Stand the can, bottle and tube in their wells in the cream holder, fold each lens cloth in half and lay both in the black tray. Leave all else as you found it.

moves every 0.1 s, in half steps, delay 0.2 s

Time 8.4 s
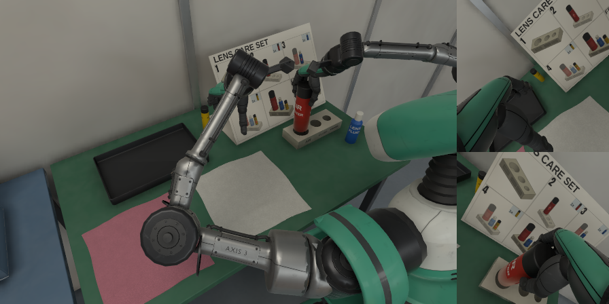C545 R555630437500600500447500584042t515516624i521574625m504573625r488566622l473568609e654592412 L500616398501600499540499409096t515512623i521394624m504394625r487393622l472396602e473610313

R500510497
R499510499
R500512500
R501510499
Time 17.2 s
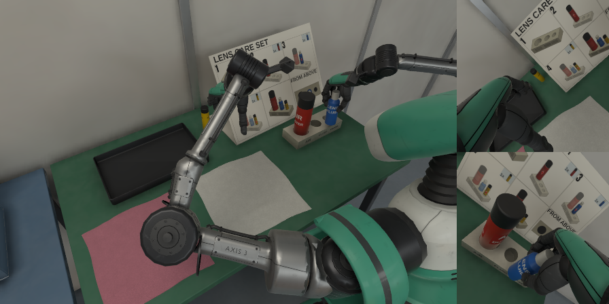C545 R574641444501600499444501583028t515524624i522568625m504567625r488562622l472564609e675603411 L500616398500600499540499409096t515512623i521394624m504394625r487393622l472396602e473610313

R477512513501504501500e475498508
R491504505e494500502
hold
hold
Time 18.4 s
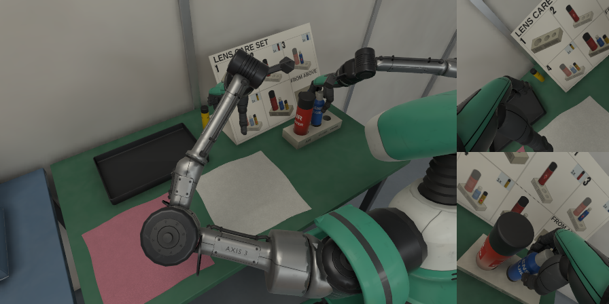C545 R570645445500600500446500584028t515524624i522568625m504567625r488562622l472564609e669602413 L500616398501600499540499409096t515512623i521394624m504394625r487393622l472396602e473610313

R500512500
R500510500
R501510499
R501510499
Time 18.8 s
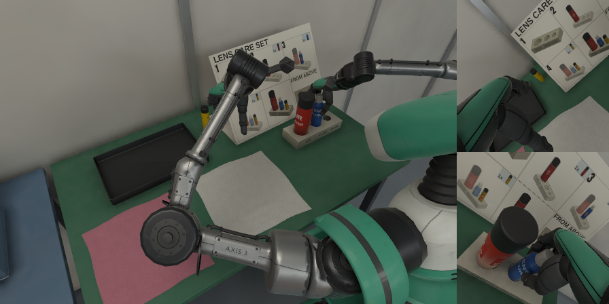C545 R570647445500600500446500584028t515524624i522568625m504567625r488562622l472564609e669603413 L500616398501600499540499409096t515512623i521394624m504394625r487393622l472396602e473610313

R501512499
R499512499
R500512500
R500510500
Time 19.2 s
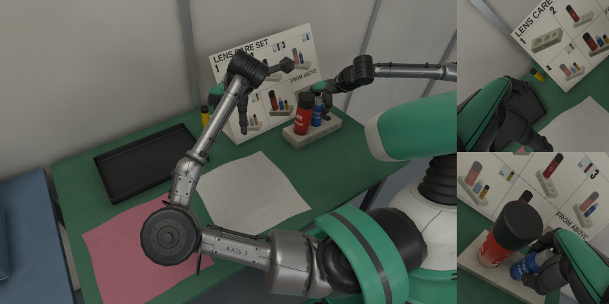C545 R570650445500600500446500584028t515524624i522568625m504567625r488562622l472564609e669604413 L500616398501600499540499409096t515512623i521394624m504394625r487393622l472396602e473610313

R501508499
R501506499
R500506500t503522494
R500506500
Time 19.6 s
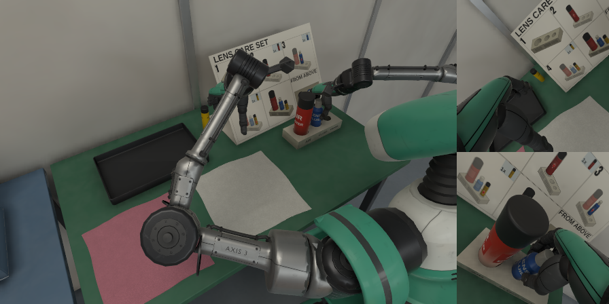C545 R570651445500600500446500584028t515524624i521568625m504567625r488562622l472564609e669605414 L500616398501600499540499409096t515512623i521394624m504394625r487393622l472396602e473610313

R500506500
R500500500
hold
hold
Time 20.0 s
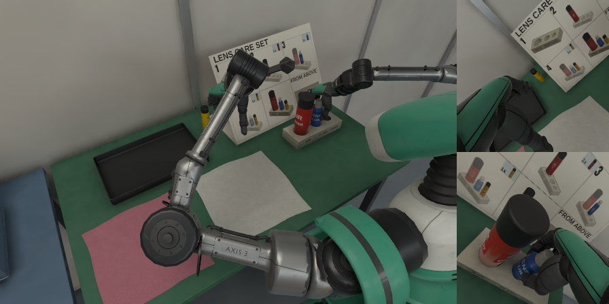C545 R570651445500600500446500584028t516524624i521568625m504567625r488562622l472564609e669605414 L500616398501600499540499409096t515512623i521394624m504394625r487393622l472396602e473610313

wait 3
Rt501512497i499492498m500497499
Rt500501500i500499500m500499500
Rt500499500i500501500m500501500r500501500l500501500
Rt500499500i500502500m500502500r500502500l500502500
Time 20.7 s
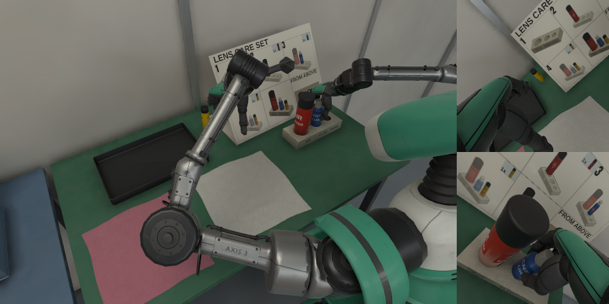C545 R570651445500600500446500584029t515523624i521568625m504567625r488562622l472564609e669605414 L500616398501600500540499409096t515512623i521394624m504394625r487393622l472396602e473610313

Rt500499500i500503500m500503500r500503500l500503500
Rt500498500i500503500m500503500r500504500l500504500
Rt500493500i500507500m500508500r500510500l500511500
Rr500513500l500513500
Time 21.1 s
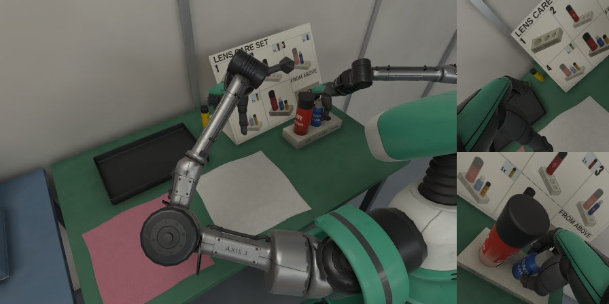C545 R570652445500600500446500584035t515521624i521571625m504570625r488565622l472567609e669605414 L500616398501600499540499409096t515512623i521394624m504394625r487393622l472396602e473610313

Rt500496500m500506500
Rt500499500
Rt500501500
hold
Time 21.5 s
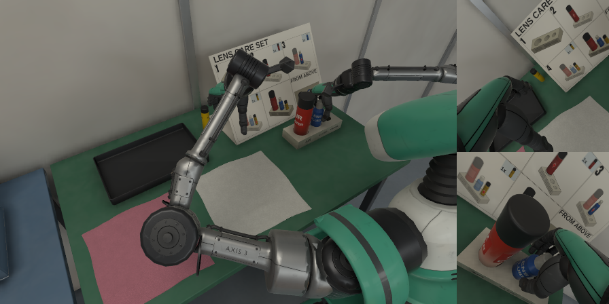C545 R570652445500600500446500584047t515515624i521577625m504577625r488577622l472579609e669605414 L500616398501600499540499409096t515512623i521394624m504394625r487393622l472396602e473610313

R500490500
R500470500
R500446500
R500430500
R501430499
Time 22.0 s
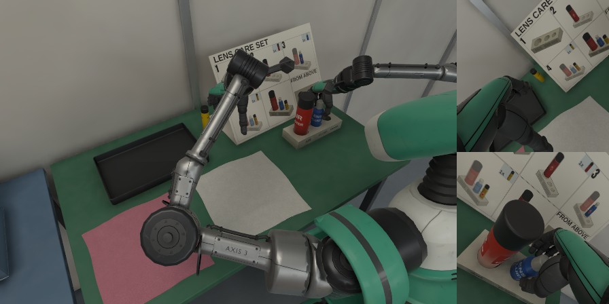C545 R570646445500600500446500584046t515516624i521577625m504577625r488577622l472579609e669604413 L500616398501600499540499409096t515512623i521394624m504394625r487393622l472396602e473610313

R500444500
R500464500
R500484500e499486496
Re500492497
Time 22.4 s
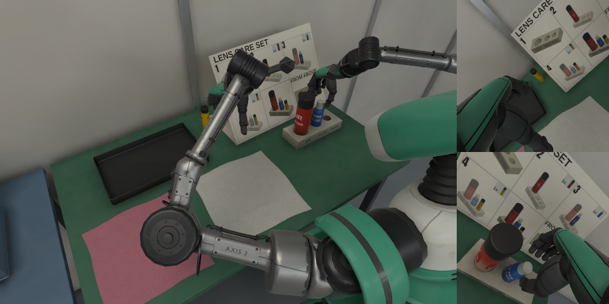C545 R570635445500600500446500584046t515516624i521577625m504577625r488577622l472579609e668600413 L500616398501600499540499409096t515512623i521394624m504394625r487393622l472396602e473610313

hold
hold
L492504515t500498501i500502501m500502500r500502500l500501501
L485512532500498500500t500493501i500507501m500508500r500508500l500505503
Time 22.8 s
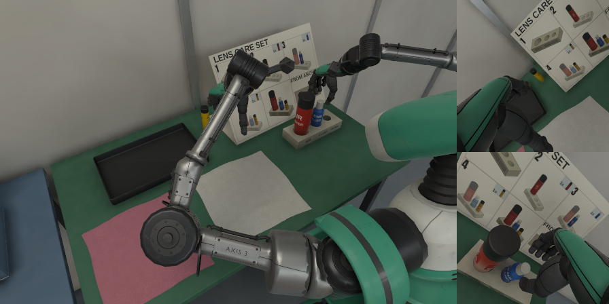C545 R570635445500600500446500584046t515516624i521577625m504577625r488577622l472579609e668599412 L500616398501600499540499409096t515512623i521394624m504394625r487393622l472396602e473610313

L475524557500496500500t500489501i500511501m500512500r500512500l500508504
L469532573500494500500t500488501i500513500m500512500r500512500l500508504
L461540588501492501500t500488500i500511500m500512500r500512500l501508504
L456542595501492501500t500488500i500512500m500512500r500512500l501507503
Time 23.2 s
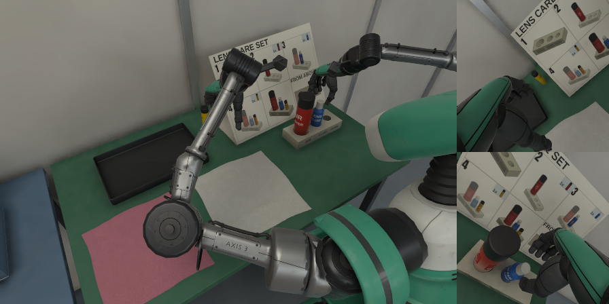C545 R570635445500600500446500584046t515516624i521577625m504577625r488577622l472579609e668599412 L496620408501600499542499409081t515502624i521406625m504405625r488404622l472403606e473611319

L455542599501492501500t500489500i500512500m500512500r500512500l501509502e519504561
L456542601501492501500t500496500i500503500m500501500r500506500l500508501e525500564
L456542601503490503500t500485499i500507500m500503500r500505500l500508500
L456542598503490503500t500498500i500502500m500504500l499502500
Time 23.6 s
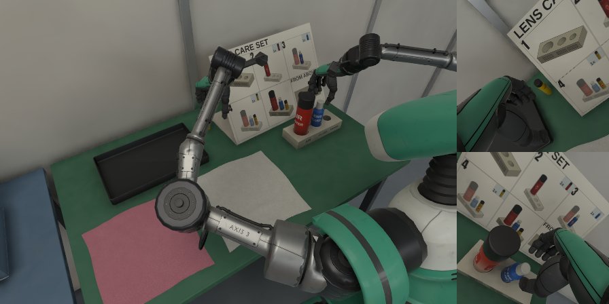C545 R570635445500600500446500584046t515516624i521577625m504577625r488577622l472579609e668600412 L486630430501600499548498412057t515489625i521418625m504416625r488418622l473415609e477612331

L458542594503492503500t500497500m500505500l500503500
L460540587501492501500t500496500i500504500
L469536568t500501500i501500500m500501500l500502500
L480530544i500499500
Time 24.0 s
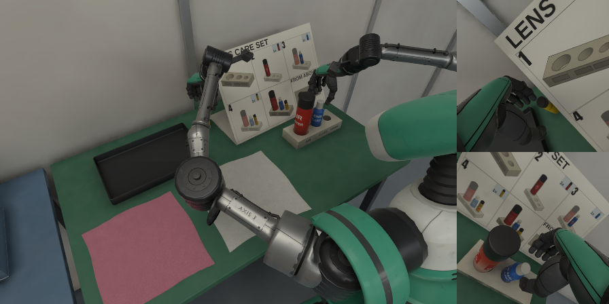C545 R570635445500600500446500584046t515516624i521577625m504577625r488577622l472579609e668599412 L477638449501600498553498415045t515482624i521423625m504421625r488420622l473419609e485614346

L490516522i500498500
hold
L500498500
hold
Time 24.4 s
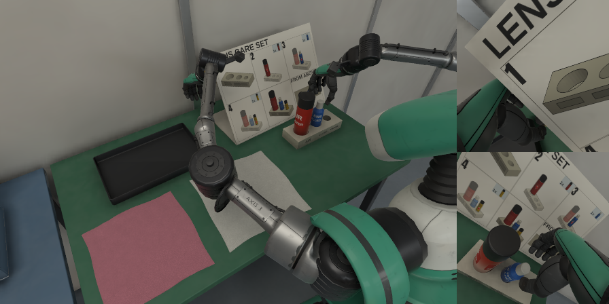C545 R570635445500600500446500584046t515516624i521577625m504577625r488577622l472579609e668599412 L475641453500600499553499415049t515485624i521421625m504421625r488420622l472419609e489615351

hold
L500516497503500500500t500499500i500501500m500501500r500505500l500504500
L499534496t500491499i500504499m500502499
L499548496t500498500i500502500m500502500r500502500l500502500e487518488
